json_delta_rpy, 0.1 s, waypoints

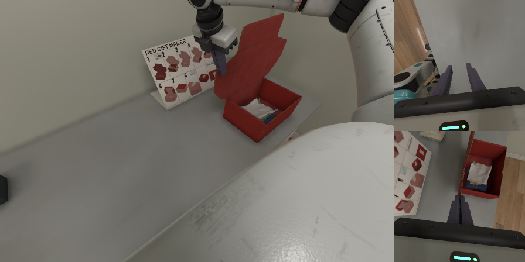R 513 -432 286, 6 -42 -91, -99 -13 0, 2. L 319 321 163, 1 -18 -98, 100 6 0, 40. Base. Head -36 50. Camera 133 -45 582, 52 -38 -76, -59 -81 0

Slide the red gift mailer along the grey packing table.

{"right": {"position": {"x": -4.2, "y": -0.8, "z": 0.0}, "rotation": {"roll": 0.0, "pitch": 0.0, "yaw": 3.2}, "grip": 0.00}, "left": {"position": {"x": -0.5, "y": 0.1, "z": -0.3}, "rotation": {"roll": 0.6, "pitch": -0.1, "yaw": 0.0}}, "base": {"forward": -0.1, "left": 0.0, "turn_left": 0.0}, "head": {"pan": 0.4, "tilt": 0.0}}
